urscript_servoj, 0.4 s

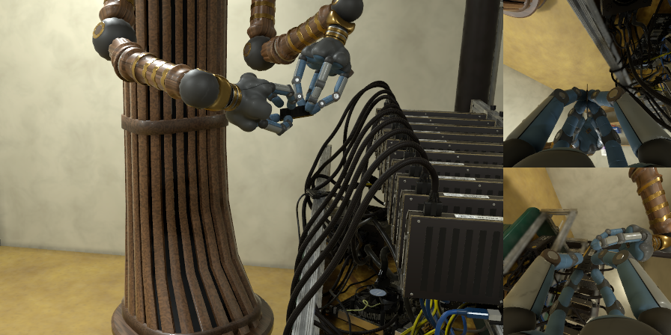R joints 46 36 -57 62 103 -97 -53, 660 -161 1146, -19 94 -27, 66 32 68, 29, tips 0 -25 179, 24 0 178, 0 24 179, -24 0 179. L joints -52 22 44 102 14 -107 -112, 640 -57 1147, 8 -49 -87, 59 73 -35, 5, tips 0 12 178, 12 0 179, 1 -12 178, -12 1 178. Torso joints 669. Camera 1798 -1111 1392, -77 58 -25, 60 80 2
servoj([0.8050, 0.6285, -0.9920, 1.0895, 1.7989, -1.7014, -0.9180]) # right
rq_move(217) # right
set_thumb([0.000, -0.025, 0.179]) # right
set_index([0.024, 0.000, 0.178]) # right
set_middle([0.000, 0.024, 0.179]) # right
set_ring([-0.024, 0.000, 0.179]) # right
servoj([-0.9006, 0.3861, 0.7744, 1.7749, 0.2390, -1.8762, -1.9473]) # left
rq_move(249) # left
set_thumb([0.000, 0.012, 0.178]) # left
set_index([0.012, 0.000, 0.179]) # left
set_middle([0.001, -0.012, 0.178]) # left
set_ring([-0.012, 0.001, 0.178]) # left
set_torso([0.669])

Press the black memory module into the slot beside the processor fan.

rq_move(232) # right
set_thumb([0.000, -0.018, 0.179]) # right
set_index([0.020, 0.000, 0.178]) # right
set_middle([0.000, 0.019, 0.179]) # right
set_ring([-0.019, 0.000, 0.179]) # right
rq_move(255) # left
set_thumb([0.001, -0.002, 0.170]) # left
set_index([-0.010, 0.007, 0.164]) # left
set_middle([-0.001, 0.009, 0.165]) # left
set_ring([0.006, -0.005, 0.166]) # left
